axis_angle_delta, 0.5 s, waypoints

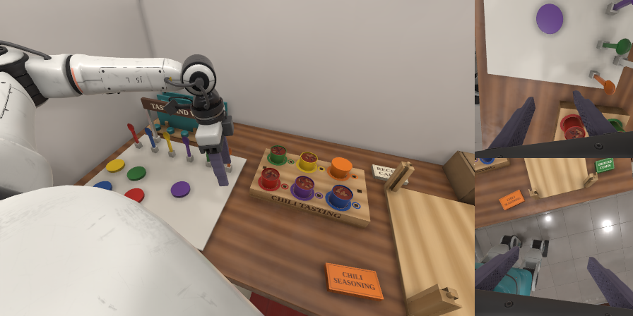R 300 -250 386, 0 0 -100, 0 -100 0, 128. L 397 346 124, 10 -11 -99, 77 64 0, 72. Base. Head 43 42. Camera 132 56 527, 54 50 -67, 68 -74 0

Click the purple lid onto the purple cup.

right position: 0.0 0.0 0.0; rotation: -0.78 -0.62 0.01 0.1
left position: -7.0 10.2 -1.7; rotation: 0.76 0.65 -0.05 6.9
base: 0.0 0.0 0.0
